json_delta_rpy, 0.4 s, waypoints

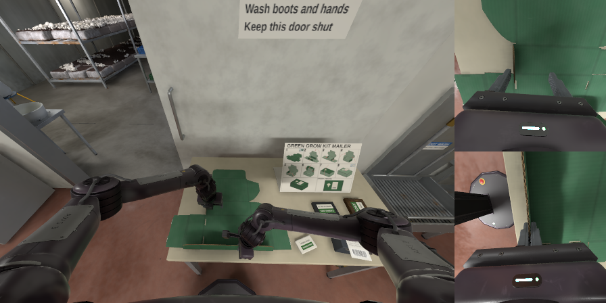R 311 -57 49, 1 16 -99, 100 -2 1, 3. L 491 72 76, 13 -6 -99, -7 -100 5, 80. Base. Head 0 45. Camera 137 0 819, 71 0 -71, 0 -100 0

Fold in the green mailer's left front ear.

{"right": {"position": {"x": 0.2, "y": -1.0, "z": -1.5}, "rotation": {"roll": -0.9, "pitch": 0.3, "yaw": 0.3}, "grip": 0.00}, "left": {"position": {"x": -56.3, "y": 40.9, "z": 26.2}, "rotation": {"roll": 3.3, "pitch": 7.4, "yaw": -29.6}, "grip": 0.46}, "base": {"forward": -0.1, "left": 0.0, "turn_left": 0.0}, "head": {"pan": 0.0, "tilt": 0.1}}
